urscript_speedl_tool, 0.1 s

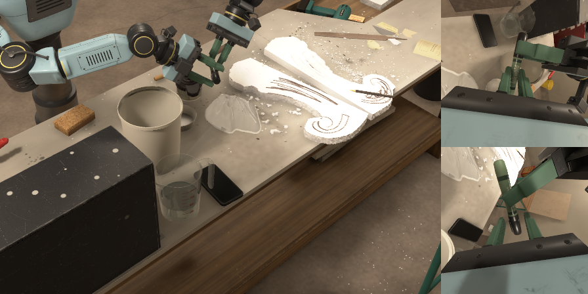R -3 931 1252, 84 54 8, 53 -83 17, 40. L -3 932 1300, -42 74 -53, -84 -54 -8, 15. Camera 1975, 1 69 73, 100 -1 0

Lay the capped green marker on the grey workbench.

speedl(in_tool([-0.062, -0.004, -0.119, 0.00, 0.00, 0.00]), a=5) # right
rq_move(163) # right
speedl(in_tool([0.000, 0.000, -0.001, 0.00, 0.00, 0.00]), a=5) # left
rq_move(255) # left
